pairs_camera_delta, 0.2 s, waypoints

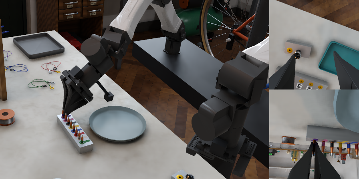R -199 67 1102, -71 69 -14, 59 46 -66, 5. L 203 159 883, -9 82 57, 86 35 -37, 75. Camera 686, 11 -85 -52

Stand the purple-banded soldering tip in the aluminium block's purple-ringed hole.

R: position x=+0 y=+1 z=+0 grip=-5 | L: position x=+0 y=+0 z=+0 rotation rx=+0.0 ry=+0.1 rz=+0.0
